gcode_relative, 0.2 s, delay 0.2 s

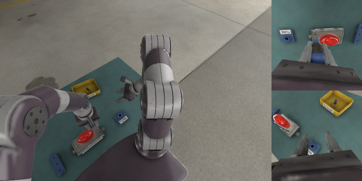R 385 -256 178, 51 52 -69, 72 -70 0, 50. L 328 -47 193, -2 4 -100, 23 97 3, 30. Base. Camera -4 -50 854, 43 -38 -82, -66 -75 0

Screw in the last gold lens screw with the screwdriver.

T2 G91 G1 X0.4 Y-1.9 Z0.0 A-0.4 B0.2 C25.0 S20.9
